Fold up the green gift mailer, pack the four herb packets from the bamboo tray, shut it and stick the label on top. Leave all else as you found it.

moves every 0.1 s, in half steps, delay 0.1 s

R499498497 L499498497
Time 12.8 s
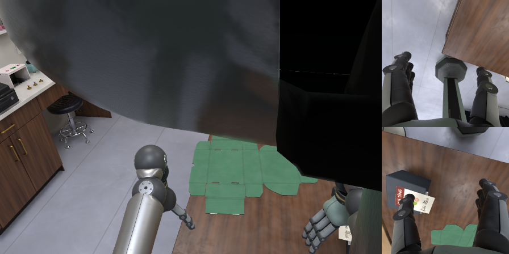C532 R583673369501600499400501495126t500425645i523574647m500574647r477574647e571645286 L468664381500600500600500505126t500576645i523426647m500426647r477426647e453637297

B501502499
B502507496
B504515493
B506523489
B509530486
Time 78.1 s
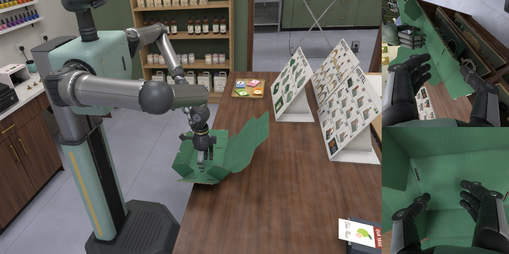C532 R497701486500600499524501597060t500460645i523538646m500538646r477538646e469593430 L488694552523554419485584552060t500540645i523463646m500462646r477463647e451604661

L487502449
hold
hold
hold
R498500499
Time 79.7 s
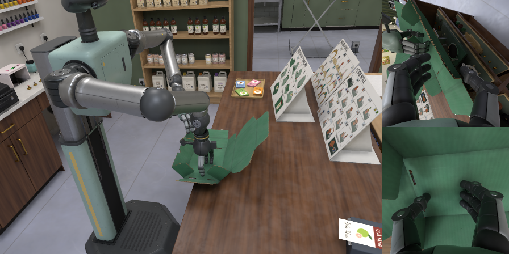C532 R498702486500600500524500597060t500460645i523537646m500537646r477537646e468595429 L486694543523554419485584552060t500540645i523463646m500462646r477463647e455607659

R498518496i500502501
Rt500501500m500502501
R496518495i500502502r500501501
Ri500503502
Rm500503501r500502501
hold
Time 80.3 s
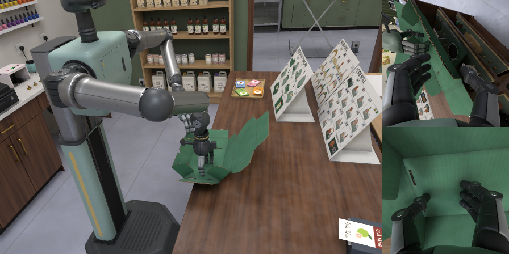C532 R498702486500600501524499597060t500460645i523537646m500537646r477537646e468595429 L486695543523554419485584552060t500540645i523463646m500462646r477463647e455608659

Ri500503502 L502498497
R497520498t500501501i500504502 L504496493500498500500
R497520498497500501500 L515484488500502500500
Rt500502501m500504502 L536464480500512500500
L551454468500518500500
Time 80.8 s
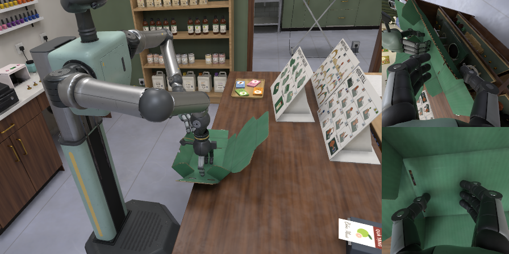C532 R498702486500600501524499597060t500460645i523537646m500537646r477537647e468595429 L489692541522554419486584552060t500540645i523463646m500462646r477463647e457607658

Ri500505502r500503501 L544456452500522500500
Rm500504501 L529464438500524500500e559502462
R496520495i500506501r500502500 L513478430500522500500t500498500e565502456
L497490432500522500500e559510454
R497518498i500506501 L485502448500524500500
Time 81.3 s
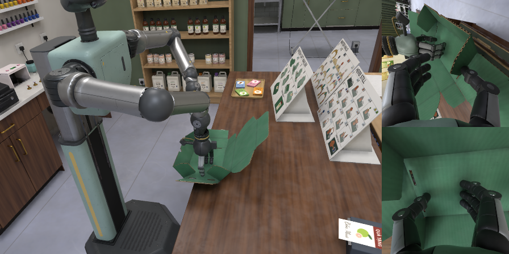C532 R498702486500600501524499597060t500460645i523537647m500538647r477539647e468594429 L496683527505554416497584554061t500541645i523463646m500462646r477463647e471608649

Rm500504500 L483508463500524500500t500498500
Rt500501500 L481510467500526500500t500498500
Ri500506501 L479512470500526500500
R497518498 L475516475500524500500
Rr500501500 L471520482500524500500
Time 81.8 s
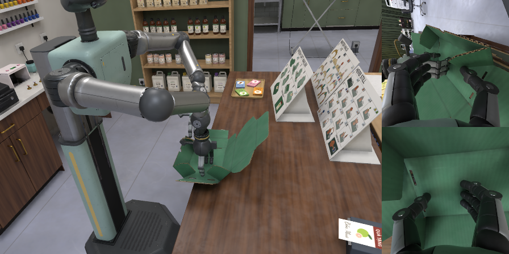C532 R498702486500600501524500597061t500461645i523537647m500539647r477539647e468594429 L491686517485554417510584553060t500539645i523463646m500462646r477463647e480610640

Ri500506501r500499500 L472522485500526500500
L477518488500522500500
Ri500506501m500502501 L485510493
L499500502502500501500t500501501
L514486511502488501500
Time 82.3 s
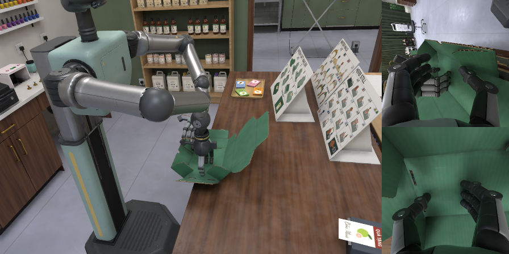C532 R498702486500600501524500597061t500461645i523538647m500539647r477539647e468594429 L485690514471554421519584551057t500537645i523463646m500462646r477463647e484612635

Ri500507501 L529476518500480500500t500502501
Rr500498500 L534474521500478500500t500502500
L532476525499478502500
R497520498t500500499m500501501 L527480536500474500500
L519488545500470500500
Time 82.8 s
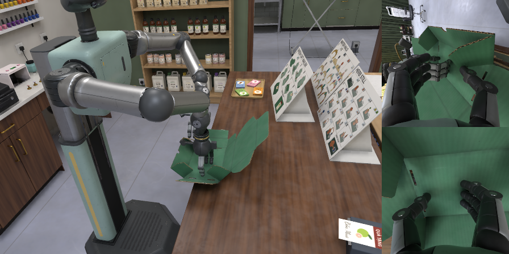C532 R498702486500600501524499597061t500461645i523538647m500539647r477538647e468594429 L494684520486554417508584553060t500540645i523463646m500462646r477463647e476608644

L519490549498470499500e455482542
L525494546497480501500e464486532
R497518498i500508501m500501500 L541500540494504501500e493490507
Rt500500501 L552508534492524502500e522498483
R497520498r500499500 L556508530490532501500
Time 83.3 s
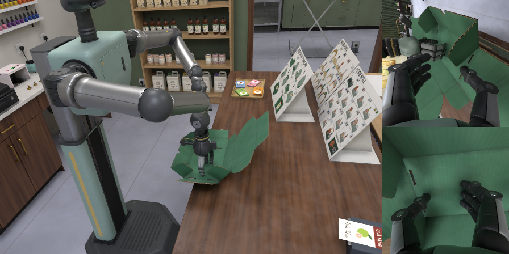C532 R498702486500600501524499597061t500460644i523537646m500539647r477538647e468595429 L500683532498552415501585552060t500540645i523463646m500462646r477463647e469605651

L558510531490534501500
Rt500501501m500501501 L558508531490532501500
L559508527492528502500
Ri500509502 L567510518494522501500
L578512506497514501500
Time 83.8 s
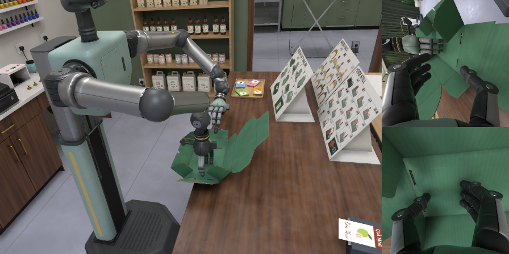C532 R498702486500600501524499597061t500460645i523537646m500538646r477538646e468595429 L518686541470543415514590541060t500540645i523463646m500462646r477463647e484607637

L585514496499506502500
Ri500510502 L574520480500506500500
R497518498 L537532448501516498500
L496524434503518499500
Ri500510501m500501501 L459490460502502501500
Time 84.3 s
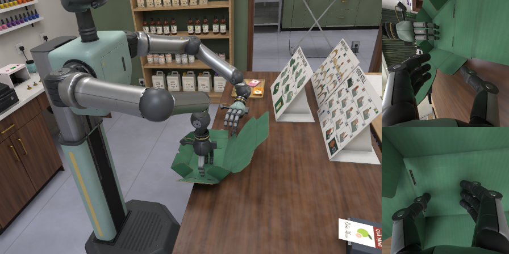C532 R498702486500600501524499597061t500460645i523537647m500538647r477538647e468594429 L534692534459542419519591538060t500540645i523463646m500462646r477463647e496612614

Ri500510501 L437462487500488500500
R496518500i500510501 L434456485499482497500t500499500e458484587
Rr500501500 L442464464500482500500
L458476443499482502500
Rm500500501 L471492433494482501500
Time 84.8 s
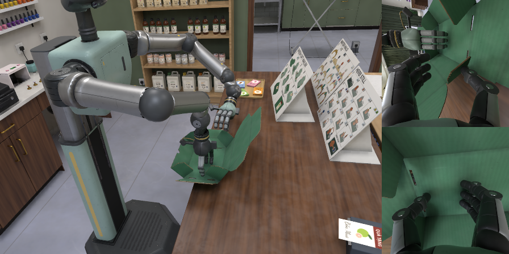C532 R498702486500600501524499597060t500460645i523538647m500538647r477537647e468594429 L520684526469542415514591540061t500541645i523463646m500462646r477463647e487610631

R497520498 L487508430488478500500t500498499
L503520438484474499500t500497499
L519532446482474498500
Rm500499500 L524534461485478498500
L514520481491488499500
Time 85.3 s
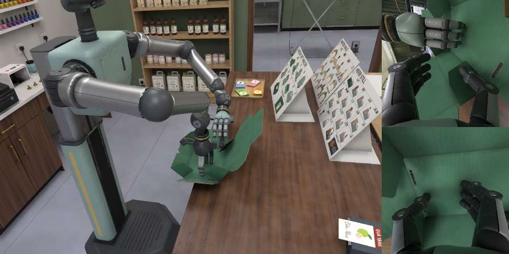C532 R498702486500600501524499597060t500461645i523538647m500539647r477538647e468594429 L520688510488532406507595531058t500538644i523463646m500462646r477463647e485623628

L500498504498500499500
Ri500510501 L480472532507510500500t500501501
L472462553513516501500t500502501
Rt500499500 L484472556513518501500
L499486551512518500500e510458506
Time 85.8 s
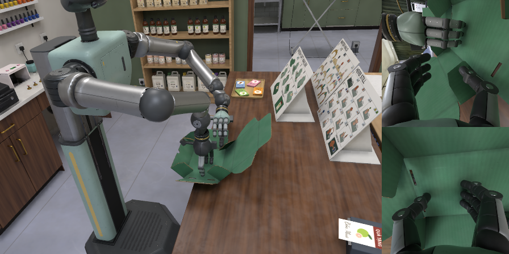C532 R498702486500600501524499597060t500461645i523538647m500539647r477538647e468595429 L518684516483535408509593535059t500539645i523463646m500462646r477463647e483616634

L505492548512518500500
Ri500511501 L505492541511516502500
hold
L500498504
hold
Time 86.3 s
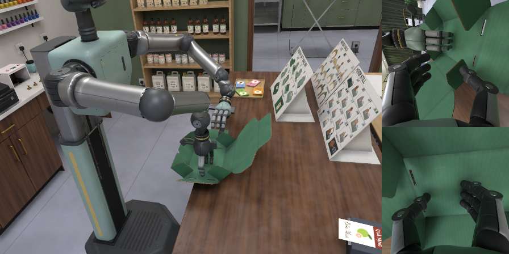C532 R498702486500600501524499597061t500460645i523538646m500538646r477538646e468594429 L518682526473542414512591540060t500539645i523463646m500462646r477463647e485610634

hold
hold
Rm500499500 L505494541t500502500i500498500m500498500r500498500
L510492579502500501500t500506500i500494500m500495500r500494500
Rt500500501i500511501 L508498566509492508500t500509500i500491500m500491500r500491500
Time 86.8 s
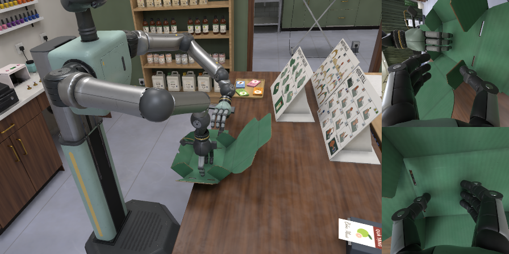C532 R498702486500600501524499597061t500460645i523538646m500539646r477538646e468594429 L519682532473543414512591541061t500540645i523462646m500461646r477462647e483608638

Rm500498501 L502506534518486516500t500511500i500489500m500489500r500489500
L501510517523484519500t500512500i500488500m500488500r500488500
L503510514525482520500t500512500i500488500m500488500r500488500
L504510517524482522500t500513500i500488500m500488500r500488500
L503512518522482521500t500514500i500488500m500488500r500488500
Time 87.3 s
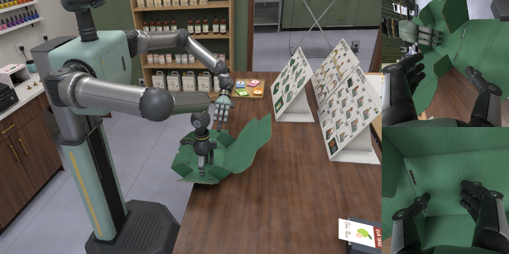C532 R498702486500600500524500597060t500460645i523539646m500538647r477538646e468594429 L521684541477554419492582557092t500555645i523446647m500445647r477445647e481605641

L504512517523482519500t500512500i500488500m500489500r500489500
L502510515525482520500t500511500i500490500m500489500r500489500e508488495
L503510514525482520500t500511499i500492500m500492500r500491500e510488492
Ri500509501 L502510515523482519500t500508500i500493500m500493500r500493500e512490491
L504510517523482519500i500496500
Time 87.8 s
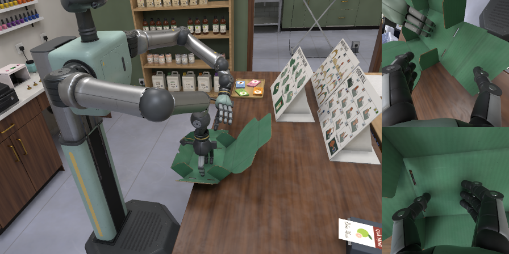C532 R498702486500600500524500597060t500460645i523539646m500538647r477538646e468595429 L522687546479565427469566568123t500570645i523430647m500430647r477429647e481603640

L504510517522482521500t500502500
Ri500508501 L504510517522482521500
L503512514522482521500
Rt500501500 L501512506521482523500
Ri500507502 L499514497517480525500
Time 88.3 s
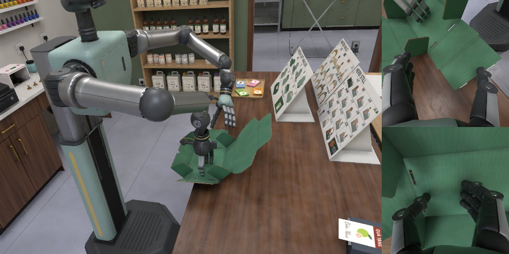C532 R498702486500600500524500597060t500460645i523539646m500538647r477538646e468595429 L523691552476576440443539572126t500575645i523426647m500426647r477426647e485601636

L499514490513480525500
L497516489510478525500
L497514486509478527500
Ri500506501 L497514486509478527500
L497514486510478525500
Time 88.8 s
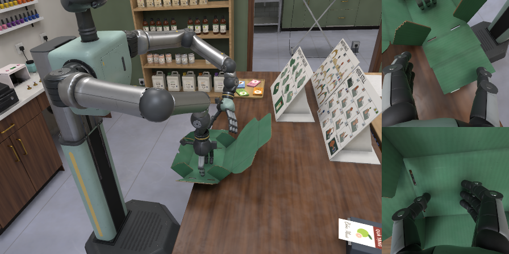C532 R498702486500600501524499597060t500460645i523539647m500538647r477538647e468595429 L522695549469576443423515562126t500576645i523426647m500426647r477426647e489605630

Rt500501500m500499500 L498514487510480525500
L498508492507488516500
Ri500506501
Ri500505501
Rt500502500
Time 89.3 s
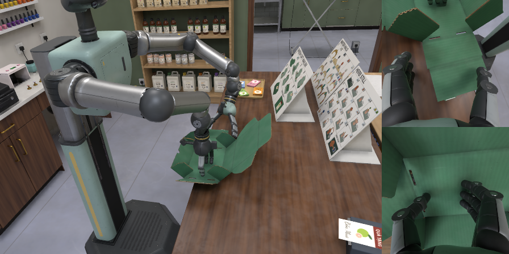C532 R498702486500600501524499597060t500460645i523539647m500538647r477538647e468595429 L522697547465574443415500552126t500576645i523426647m500426647r477426647e491607627

hold
Lt500505498i500495498m500496498r500496498
Lt500514491i500486492m500486492r500486492
Ri500504501 Lt500522484i500477486m500477486r500477486
Lt500523482i500477484m500476484r500477484
Li500483488r500484488
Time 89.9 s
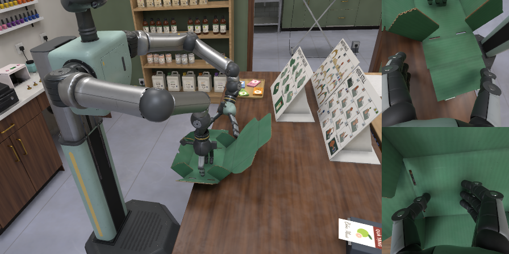C532 R498702486500600501524499597060t500460645i523539647m500538647r477538646e468595429 L522697547465574443415500552126t500589636i523410638m500410638r477410638e491607627

Lt500510491
Ri500503501
hold
Rt500503500 L499502494r500499499
L493510474
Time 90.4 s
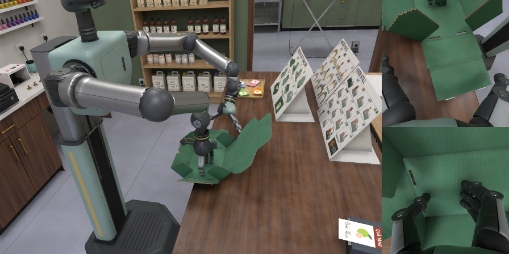C532 R498702486500600501524499597060t500460645i523539646m500538646r477538646e468595429 L522697547465574443415500552126t500602625i523397628m500398629r477398629e491607627

L486516454e512510477
L483516440
Ri500502501m500500501 L483510440498500499500
L479508458487498499500
L474508477474496500500
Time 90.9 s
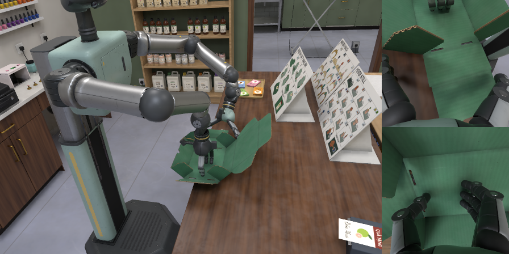C532 R498702486500600501524499597060t500460645i523539646m500538647r477538646e468595429 L518701534465573442415501553126t500602625i523397628m500398629r477398629e492612623

Rt500503500r500499500 L471508486470494503500
Ri500501501 L470506484470492503500i500501501
Ri500501502 L470504479469490504500i500502501
L470504479471488505500
Rt500504500 L472502478478484505500i500502502
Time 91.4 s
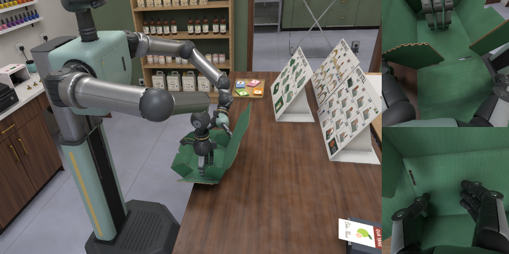C532 R498702486500600501524499597060t500460645i523539647m500538647r477538647e468595429 L512702530468556423412511545126t500602625i523396627m500398629r477398629e485620630

Rm500501500 L475500475485478502500
Ri500501501 L479500470493474500500
L481500470498474499500
L488498478500482500500
Ri500500501 L494498487i500504504
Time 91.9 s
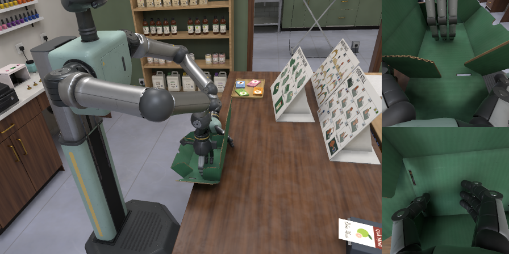C532 R498702486500600501524499597060t500460645i523539647m500537646r477538646e468595429 L506702524486545411403514522126t500602625i523395626m500398629r477398629e474627638

Rr500501500 L498500492501502498500i500505504
hold
Rm500502500 Li500506504r500501500
L496494495498504503500t500496504i500502502m500504503r500505503e511494493
L496488495490506513500t500493507i500499500m500508505r500508505
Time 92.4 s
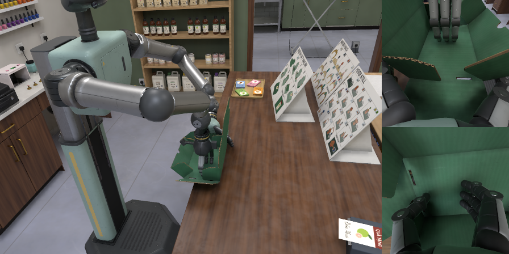C532 R498702486500600501524499597060t500460645i523539646m500537646r477538646e468595429 L506702523488543411403514519126t500602625i523399629m500398629r477400630e474627639

Rt500505501m500502501 L499484494487506518500t500490509i500499499m500512507
Ri500499502 L502484497486504519500t500501499m500510506r500506503
L502480497483504520500m500503501r500505503
Rt500504500 L502480497484502518500t500501498m500498498r500501500
L501488498489502514500t500489508i500501501m500499499r500501500
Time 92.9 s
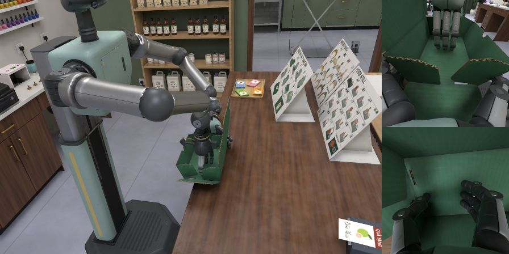C532 R498702486500600501524500597060t500461645i523539647m500538647r477538646e468594429 L506697523479527406402500522126t500600627i523399630m500408635r477409635e474630636

Ri500498501 L500494500t500482512i500504503m500503502r500503502
Lt500480513i500506505m500508505r500506504
Lt500485509m500509506
Li500505504m500510506r500507504
Ri500497501 Lt500493504i500505503m500510505r500508504
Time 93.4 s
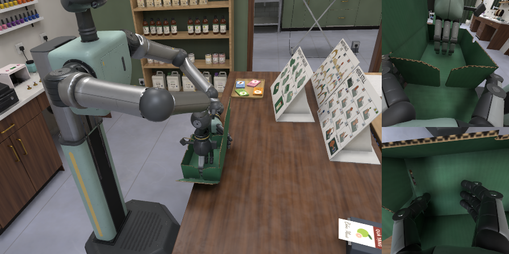C532 R498702486500600501524499597060t500460645i523539647m500538647r477538646e468595429 L506696523477523405403496523126t500585638i523404634m500411637r477412638e474630636

Li500505502m500509504r500508504
Rt500504499m500502500 Lt500494504i500504502r500508504
Lt500495503
Lt500497502m500503502r500505503
Ri500497501 Lt500499501i500500499r500504503
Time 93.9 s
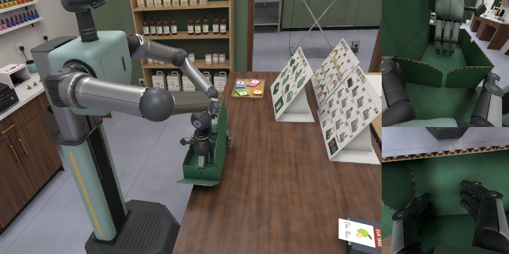C532 R498702487500600501524499597059t500461645i523538647m500537646r477538646e468595429 L507696523477523405403497523126t500584639i523410637m500416639r477416639e474630636

Rt500503500 Lt500501500i500498498m500502501r500503502
Lt500501500m500501501r500503502
Lt500501500i500497498r500502501
Rm500503500r500499500 L496502495t500501500m500500501r500501501
Li500498499
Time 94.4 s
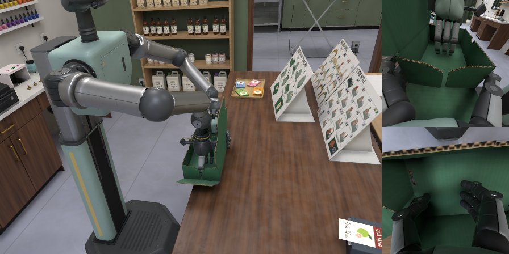C532 R498702487500600501524499597059t500461645i523538647m500537646r477538646e468595429 L507696523478523405403497522126t500587638i523408635m500414639r477414639e474630636

Li500498499m500500501r500501500
Rt500502500 Lt500499500m500501500r500501500
Lm500501500
L499500497m500501500
Rm500501501 L501500498r500501501
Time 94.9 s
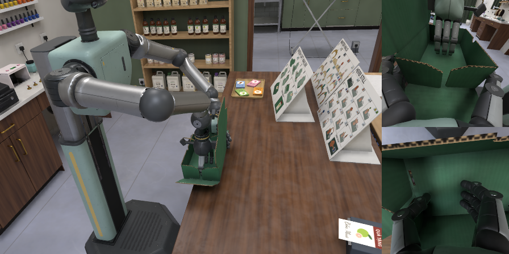C532 R498702487500600501524499597061t500461645i523538646m500539646r477538646e468595429 L506696523477523405403497523126t500589636i523406634m500413638r477413638e474631636

Rt500502501 Lt500498501i500501500m500502501r500502501
Rm500500501 L501500498t500497502i500501501m500503502r500503502
Li500501501
Lm500503502r500503502
hold
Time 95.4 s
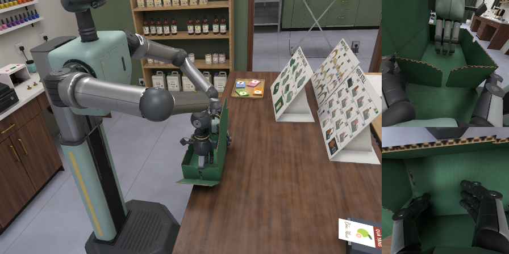C532 R498702487500600501524499597061t500461645i523538647m500539647r477538646e468595429 L507696523477523405403497522126t500589636i523407635m500413639r477414639e474631636

Lm500502501r500502501
R495500497t500504500i500496500m500497500r500497500 Lt500498501i500499499m500501500r500501500
R494460501t500507500i500493500m500493500r500493500 Lt500499501
R494418499502500497500t500509499i500490499m500490499r500490500 Lr500499500
R490402482512500496500t500511500i500489500m500489500r500489500e468444445 Lm500501501r500501501
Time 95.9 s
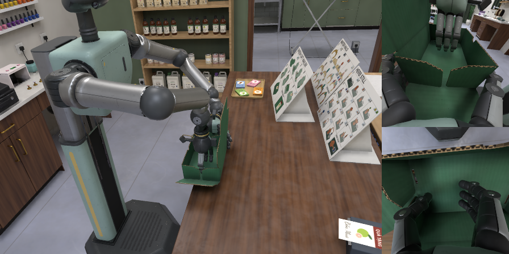C532 R498694487501600501524499597050t500466645i523532647m500534647r477532647e467590427 L507696523477523405403496523126t500590636i523406634m500414638r477414639e474631636

R485408460520500494500t500505500i500495500m500489500r500495500e444452416
R483414440528500494500t500505500i500495500m500495500r500495500 Lm500501501r500501500
R482424430532498494500t500501500i500499500m500499500r500499500
R484444431533498492500t500511497i500494499m500496499r500494499
R483460433533500492500t500501500i500499500m500499500r500499500 Lm500501500
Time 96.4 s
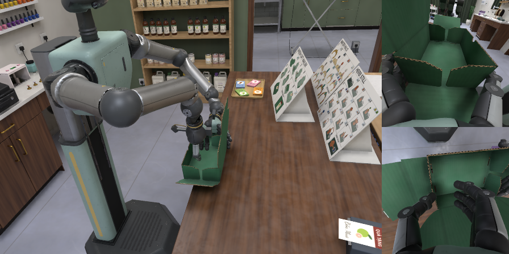C532 R494672472507596526523473594034t500474645i523525647m500525647r477525646e443582399 L507696523477523405403496523126t500589636i523406634m500412638r477414639e474631636

R482470435536500492500t500503500i500498500m500498500r500499500
R483474433536500492500t500509498i500495499m500494499r500495499 Lr500499500
R483476433536500492500t500499500i500500501m500499500r500499500e393518452
R483476433536498492500i500501500
R483478433536498492500r500502501 Lm500501501
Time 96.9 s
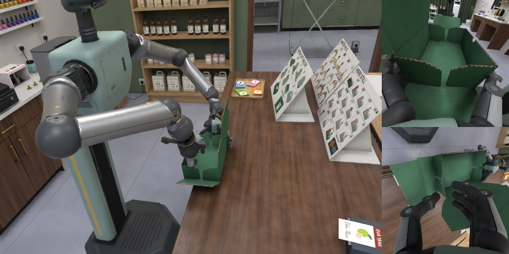C532 R489664455515581556519442579026t500478644i523522647m500521646r477521646e412588383 L507696523477523405403496523126t500589637i523406634m500412637r477412638e474630636

R487484445529500495500t500497501i500501500 Li500499499
R493492474515500498500
hold
R498500503
hold
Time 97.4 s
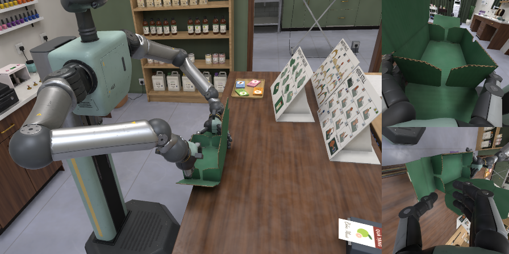C532 R488662448517572567517431570030t500475645i523523647m500522646r477523647e404590381 L507696523477523405403496523126t500589637i523406633m500411637r477412638e474631636

R496508491506500499500
R493526470521500497500
R492542453532500494500
R490548449536498492500
R490550459537498490500
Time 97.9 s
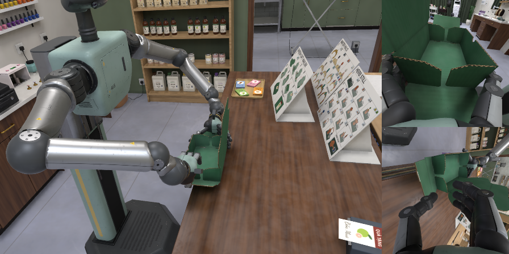C532 R486670439519556580513417555030t500475645i523523647m500522646r477523647e400595381 L507696523477523405403496523126t500589637i523406633m500411637r477412638e474631636

R494554472537500490500
R500556500533500492500
R507554538522500495500
R511532558518502494500
R510494556522502495500
